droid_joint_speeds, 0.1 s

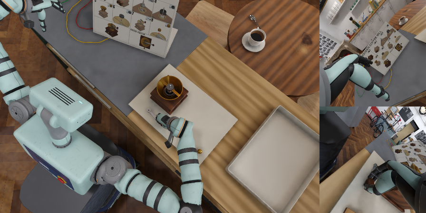R joints 107 112 -82 130 -66 65 117, 410 -258 41, 0 0 -100, 23 97 0, 16, tips 13 24 104, 18 51 105, 3 53 105. L joints 152 83 -69 95 160 -143 105, 445 246 371, 0 0 -100, -100 0 0, 81, tips 13 10 103, 18 -89 104, 3 -90 105. Torso joints 104. Base. Camera 199 -383 1073, 25 17 -95, 56 -83 0

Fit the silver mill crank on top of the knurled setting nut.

[0.21, 0.01, 0.32, -0.18, 0.06, 0.54, 0.00, 0.98, 0.000, 0.000, 0.000, 0.000, 0.000, 0.000, 0.000, 0.000, 0.000, 0.00, 0.00, 0.00, 0.00, 0.00, 0.00, 0.00, 0.00, 0.000, 0.000, 0.000, 0.000, 0.000, 0.000, 0.000, 0.000, 0.000, 0.000, 0.000, 0.000, 0.00]
